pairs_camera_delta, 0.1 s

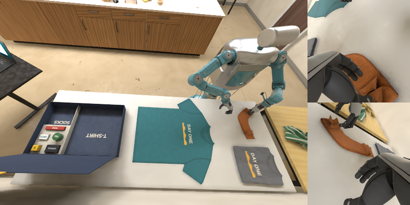R 655 71 1104, -6 49 87, 80 54 -25, 49, tips 15 15 124, 21 79 125, 4 78 125. L 952 80 1153, 20 31 93, 79 -61 4, 46, tips 15 -17 124, 21 -77 125, 4 -77 125. Base. Camera 1049, 6 -49 -87

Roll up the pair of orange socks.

R: position x=+0 y=+0 z=+0 thumb thumb_x=+0 thumb_y=+0 thumb_z=+0 index index_x=+0 index_y=+1 index_z=+0 middle middle_x=+0 middle_y=+0 middle_z=+0 | L: position x=+7 y=-5 z=+3 rotation rx=-4.0 ry=-5.2 rz=+2.6 grip=-1 thumb thumb_x=+0 thumb_y=+0 thumb_z=+0 index index_x=+0 index_y=+0 index_z=+0 middle middle_x=+0 middle_y=+0 middle_z=+0 | base forward=+0 left=+0 turn_left=+0.0
